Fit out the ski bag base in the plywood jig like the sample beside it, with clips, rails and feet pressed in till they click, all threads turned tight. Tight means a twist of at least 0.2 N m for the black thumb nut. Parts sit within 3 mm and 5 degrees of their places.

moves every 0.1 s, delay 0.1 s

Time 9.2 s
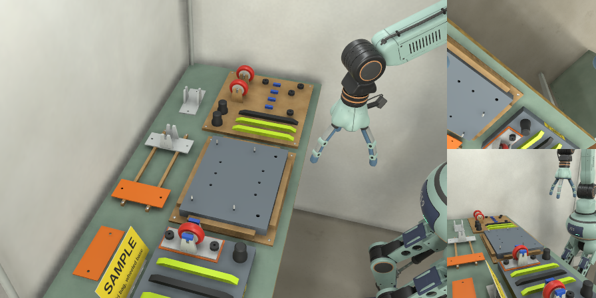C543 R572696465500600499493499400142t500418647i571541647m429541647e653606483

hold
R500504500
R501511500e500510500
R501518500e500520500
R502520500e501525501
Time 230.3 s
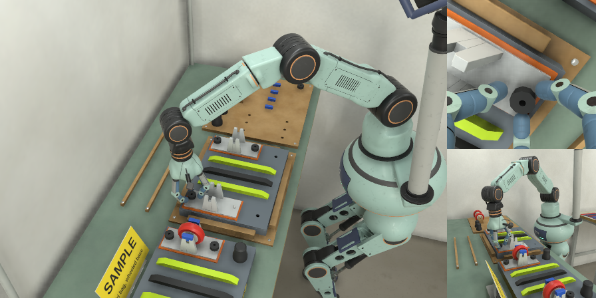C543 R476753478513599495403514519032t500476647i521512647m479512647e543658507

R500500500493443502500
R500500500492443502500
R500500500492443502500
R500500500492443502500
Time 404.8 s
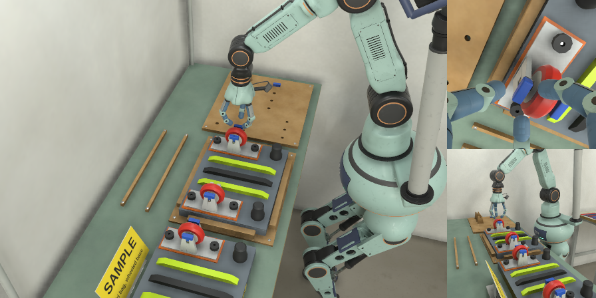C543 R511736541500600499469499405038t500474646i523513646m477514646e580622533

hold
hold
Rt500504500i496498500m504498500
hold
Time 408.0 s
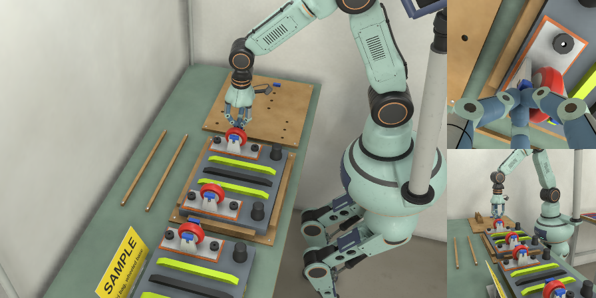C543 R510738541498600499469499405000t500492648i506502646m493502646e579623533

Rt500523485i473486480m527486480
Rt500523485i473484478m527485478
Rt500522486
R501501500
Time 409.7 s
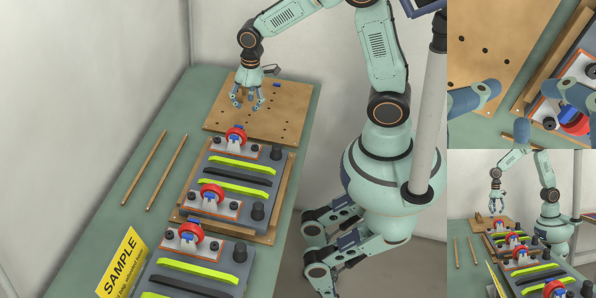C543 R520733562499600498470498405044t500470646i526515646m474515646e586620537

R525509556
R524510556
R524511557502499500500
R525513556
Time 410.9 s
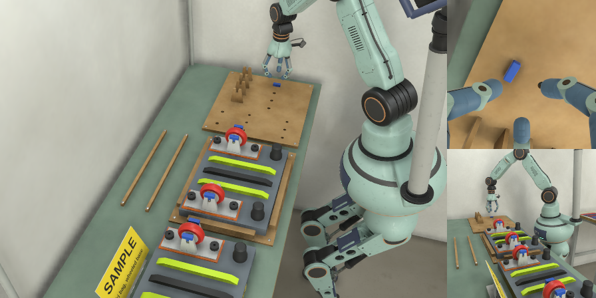C543 R550751632500600499472499404044t500471646i526515646m474515646e581634572

R501508504
R500508501
R500509500
R500506500
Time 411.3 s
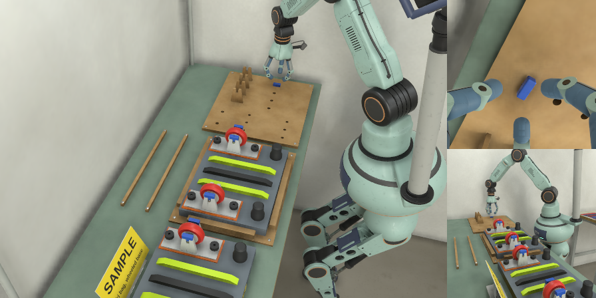C543 R552756636500600500472500404044t500471646i526515646m474515646e580637576

hold
hold
R499505499
R498511499
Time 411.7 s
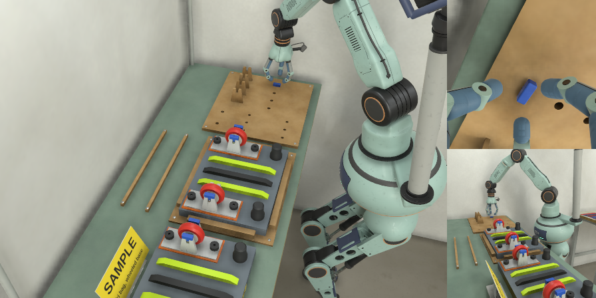C543 R552757636500600500472500404044t500471646i526515646m474515646e580637577

R498513500499500501500
R499512500
R500508500
R500504500
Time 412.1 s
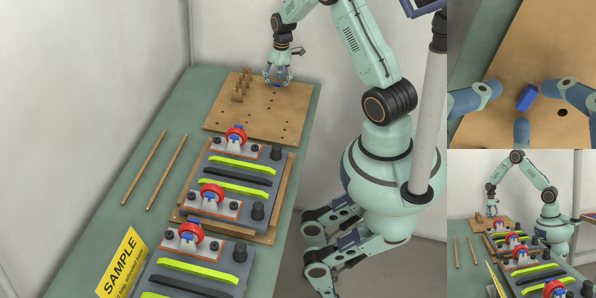C543 R551762636499600499472499404044t500471646i526515646m474515646e578640579

hold
hold
hold
Rt500504500i496498500m504497500
hold
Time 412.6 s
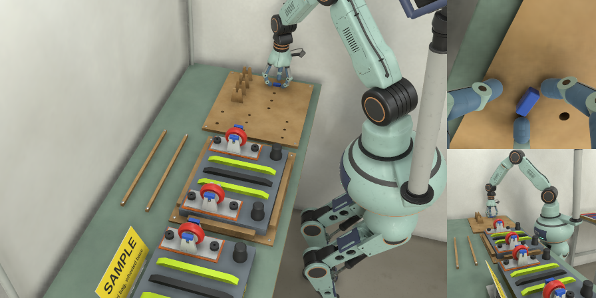C543 R551763636499600500472499404043t500471646i526515646m474515647e578640579

Rt500504500i496498500m504497500
Rt500504500i496498500m504498500
Ri496497500m504498500
Rt500504501i501500500m500501500
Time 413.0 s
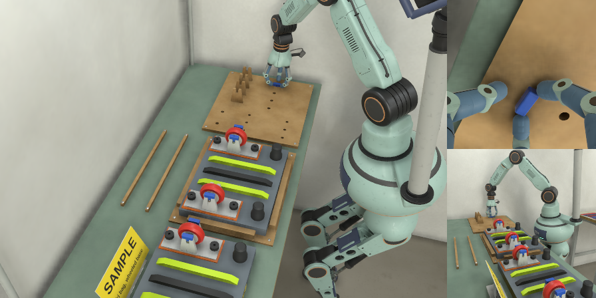C543 R551763636499600500472499404033t500476646i522513647m478512647e578640579

Rt500504501m500501500
Rt500504500
Rt500506500
Rt500506500
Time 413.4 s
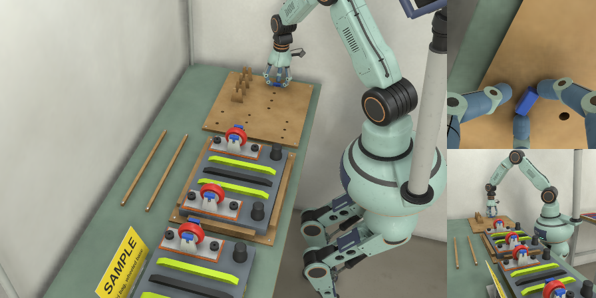C543 R551763636499600500472499404031t500481647i523513647m478513647e578640579

Rt500505500
Rt500506500
Rt500505500
Rt500505500
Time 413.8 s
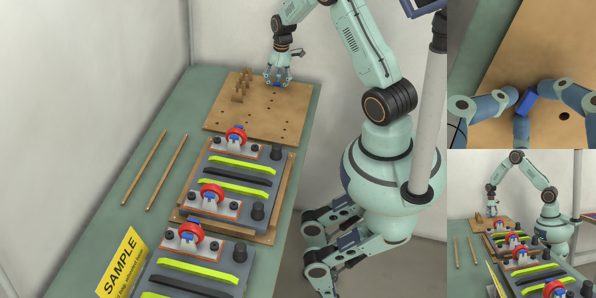C543 R551763636499600500472499404026t500489647i523513647m478513647e578640579

Rt500506500
Rt500501499i498500499m502499499
Rt500503497i494497498m507496497
Rt500505496i491495497m510494496
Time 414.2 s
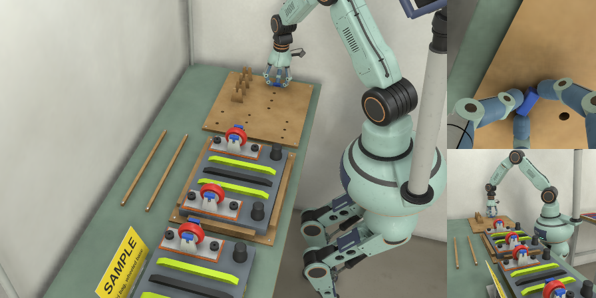C543 R551763636499600500472499404023t500493646i523513646m478513647e578640579

R500497500
R500492500t500504498m508496497
R500488499
R499488497m508497497
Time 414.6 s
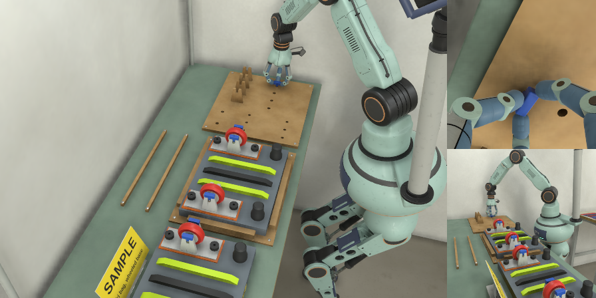C543 R551761636499600500472499404020t500494645i522512646m480511646e578639579

R495485488
R490479474
R485474460
R481474451
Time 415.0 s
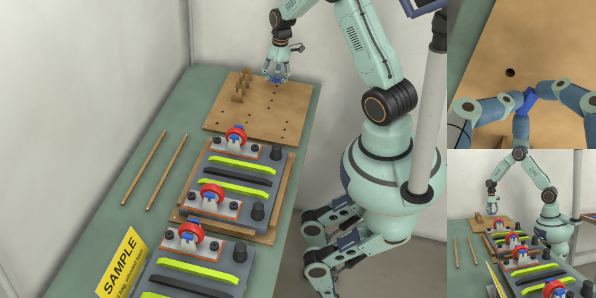C543 R548753627499600500472499404020t500494645i522512646m480511646e580634572

R479477446
R479480445
R479481444
R478482442
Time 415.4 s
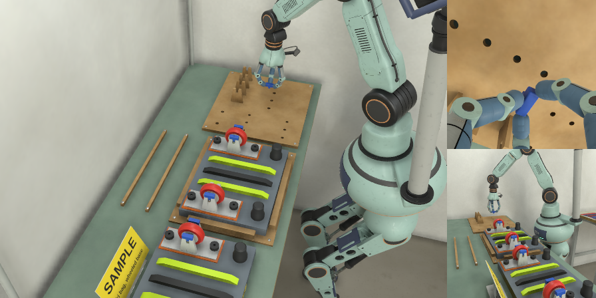C543 R539743604499600500472500404020t500494645i522512646m480511646e582625555

R478483442
R478484443
R477486443499501500500
R477487442
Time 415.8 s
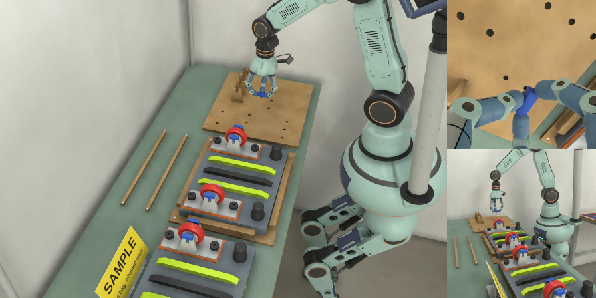C543 R530736578499600500472500404020t500494645i522512646m480511646e587620542

R478488443
R477488442
R477489442499500500500
R476490441
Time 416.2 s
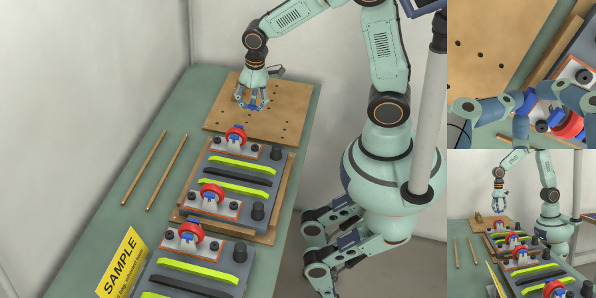C543 R520730553499600500471500404020t500494645i522512646m480511646e589618534

R476491440
R476492440t500503499i491497497
R477494441
R477495441
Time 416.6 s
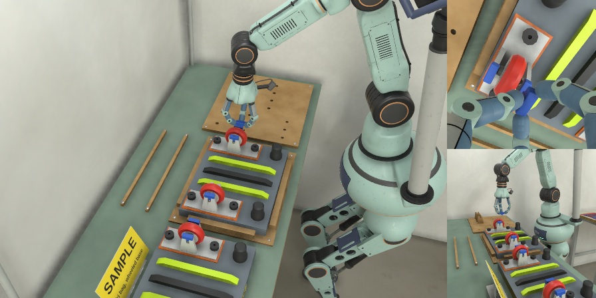C543 R511726527500600500471500404020t500494645i522512646m480511646e586619530

R476497440
R476500441
R477503441
R477508441
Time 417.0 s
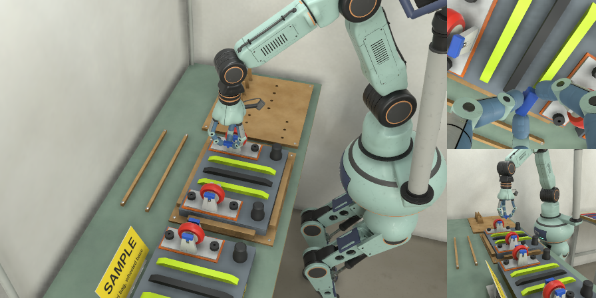C543 R501725501500600500471500404020t500494646i521512646m480511646e577623523

R480513450
R486518464
R492518479
R496514491
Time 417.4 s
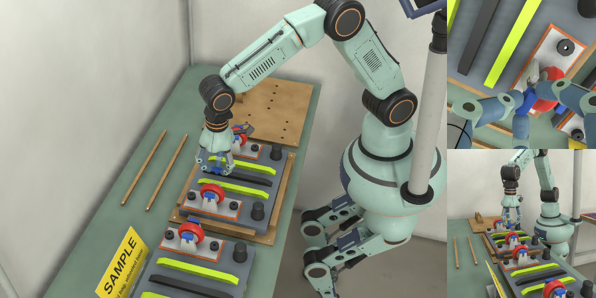C543 R494731482501600500471500404020t500494646i521512646m480511646e567631514

R498513497
R500513500
R500511501
hold
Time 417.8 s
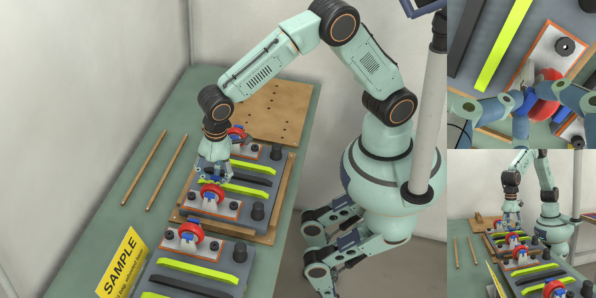C543 R493737481500600499471499404020t500494646i521512646m480511646e564634512

R500501500
hold
hold
R500501500499500501500
R500502501496501502500
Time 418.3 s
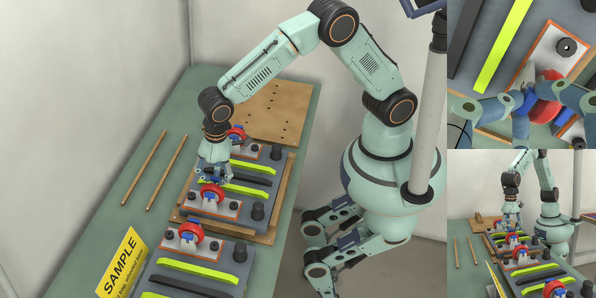C543 R493738481500600499471499404020t500494646i521512646m480511646e563634512

R500503501495501502500
R500504501
R500504500
R500504500
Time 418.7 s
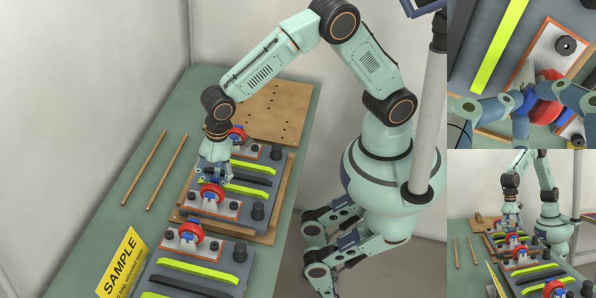C543 R493739481498600494470494405020t500494646i521512646m480511646e564633513

R500504500
R500503500
R500502500
Ri491496496m509498497
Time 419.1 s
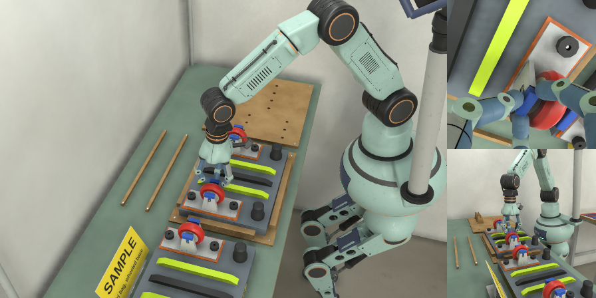C543 R493741481498600494470494405020t500494646i521512646m480511646e563634513

hold
hold
Rt500502499i496498498m504499498
Rt500501500i500501500m500499500
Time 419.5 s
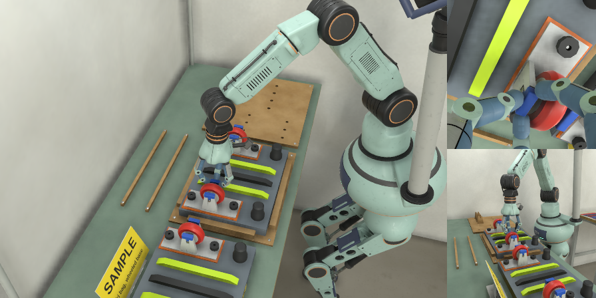C543 R493741481498600494470494405020t500494646i521511646m480511646e563634513

Rt500498500i502501500m498501500
Rt500495500i503502500m497502500
Rt500483500i508505500m492505500
Rt500482500
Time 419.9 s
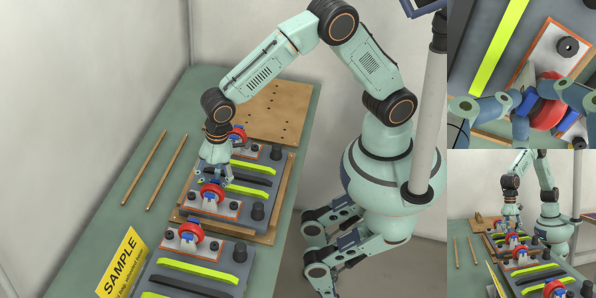C543 R493741481498600494470494405027t500490646i524513646m477513646e563634513

Rt500487500i504503500m497502500
Ri500501500m503499500
R500495500t500498501i499500501m505498500
R500486500
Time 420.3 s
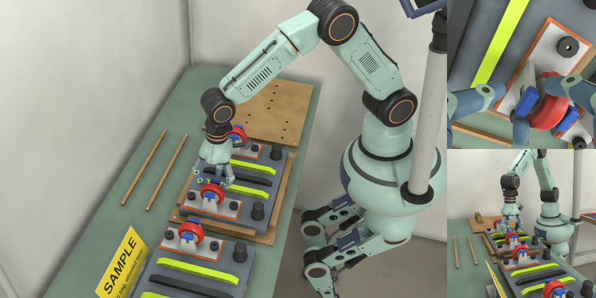C543 R493741481498600494470494405044t500474646i529516646m474515646e563634513

R500485499501500500500i497499500
R499492497503500499500i495498500
R499498497504500498500i495497500
R499500497503500498500
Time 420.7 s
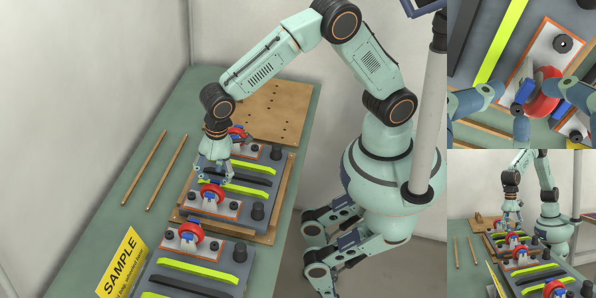C543 R493736480499600497470497405040t500473647i526515647m477514646e565633513

Ri498499500
R500500500501500500500
hold
hold
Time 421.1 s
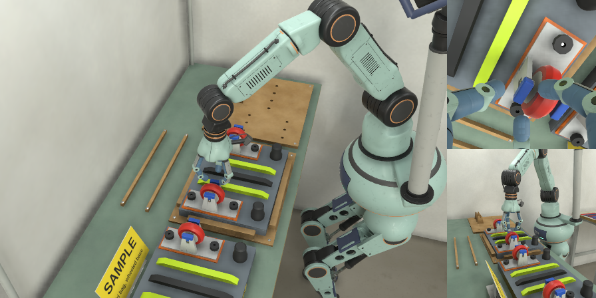C543 R493736480500600500470499405038t500473647i523514647m477514646e564634512

Rt500506500i496497500m504498500
hold
Rt500506500i496497500m504498500
Rt500506500i495498500m504498500
Rt500506500i495498500m504498500
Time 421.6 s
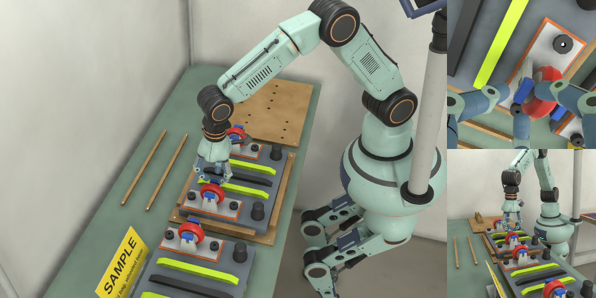C543 R493736480500600500470499405029t500479647i520511647m480512646e564634512

Rt500506500i495498500m504497500
Rt500506500i495497500m504497500
Rt500506500i495497500m504497500
Rt500506500i495497500m504498500
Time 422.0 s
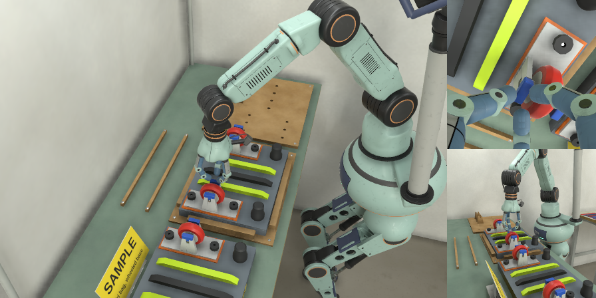C543 R493736480500600500470499405016t500486647i514509647m485509646e564634512

Rt500506500i495497500m504498500
Rt500506500i495497500m504498500
Ri495497500m504497500
Ri495497499m504497500
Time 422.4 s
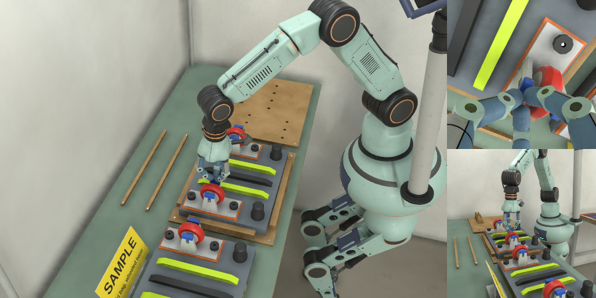C543 R493736480500600500470499405004t500494647i509505647m489506647e564634512

R500502500m505497500
R500505500t500502499m505497500
R500506500t500504498i495496498m504498498
R500505500t500505497i494496497m504498497
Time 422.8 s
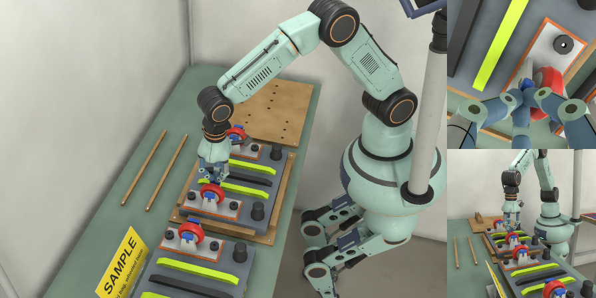C543 R493737480500600499470499405000t500494648i507505648m492504648e563634511

R500506500
R500507500i494496497m505497497
R500509500t500506497i494496497
R500511500t500505497
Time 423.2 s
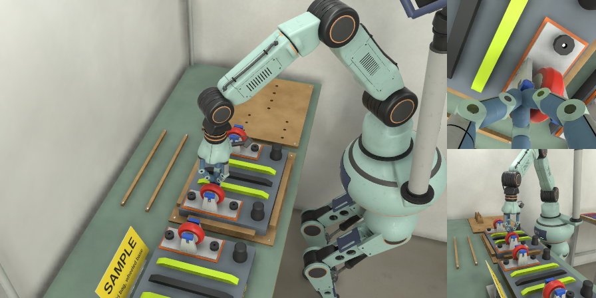C543 R493738480499600499470499405000t500493648i505504647m493504647e563635511

R500513500i495497498
R500515500t500513493i486492492m514493492
R500516501t500521487i478488483m522489484
R500517501t500525484i474485479m526487480
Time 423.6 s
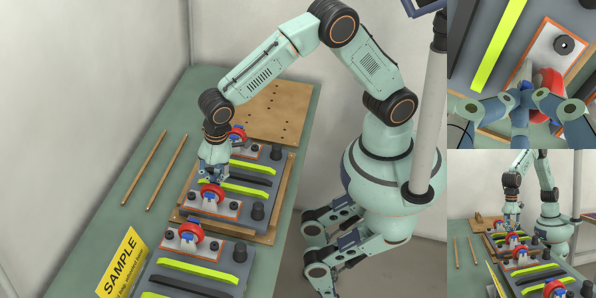C543 R493738480499600499470499405000t500493648i505502646m493502646e563635511

R500519501t500524485
R499521501i474485480m525487481
R498501500500500499500
hold
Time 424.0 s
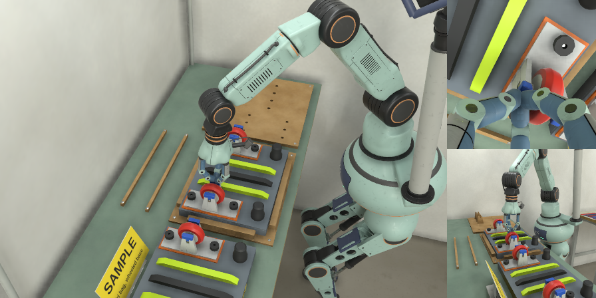C543 R493738480499600499470499405000t500494647i504503645m494502645e563635511

hold
Rt500525485
Rt500523485
hold
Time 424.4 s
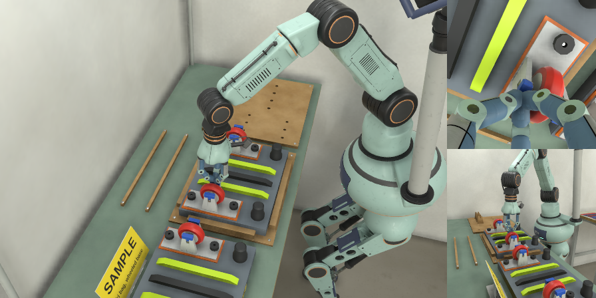C543 R493738480500600499470499405000t500495647i504504646m494503646e563635511

R501501500t500521486i476484480m524487481
R501496501t500506493i490493491m511495491
R501490501501500499500t500480500i516507500m486509500
R500483500t500465500i531517501m471518501
R501479500500500500500i531518502m470518503
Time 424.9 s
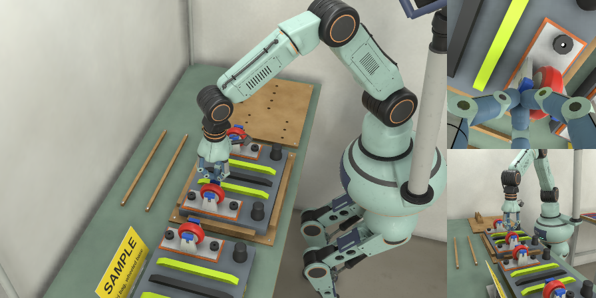C543 R493735480500600500470500405011t500484646i510506644m489506644e563634512

R504474501t500480500
R508467503m491505500
R514456506
R519449507
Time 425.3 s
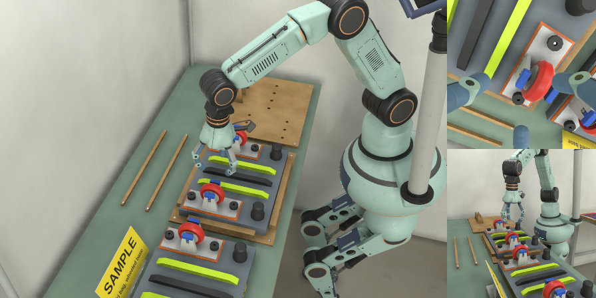C543 R495722481500600499470499405069t500457647i537521646m463521647e568630514

R518456506
R513471505
R506485502
hold
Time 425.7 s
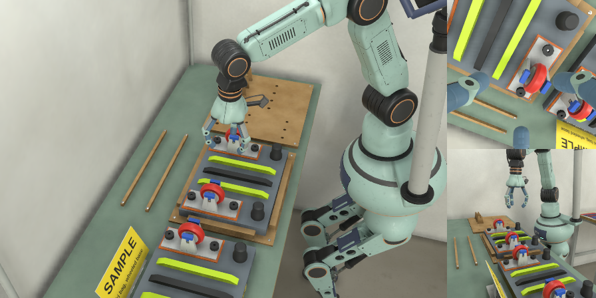C543 R502706483500600499470499405070t500457647i537521646m462521647e579623518

hold
hold
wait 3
R500501500
hold
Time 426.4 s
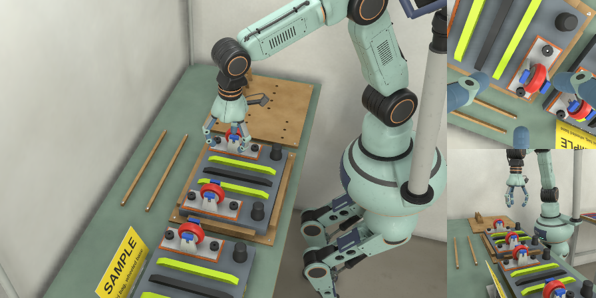C543 R502705483500600499470499404070t500457647i537521646m462521647e579623518

hold
hold
hold
hold
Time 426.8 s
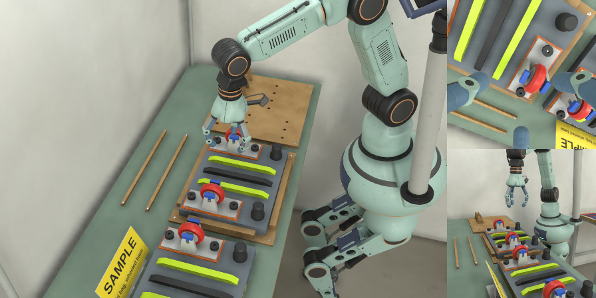C543 R502706483500600499470499404070t500457647i537521646m462521647e579623518

hold
hold
hold
hold
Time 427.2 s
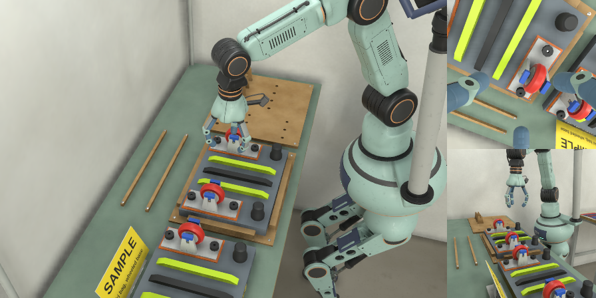C543 R502706483500600499470499404070t500457647i537521646m462521647e579623518

done
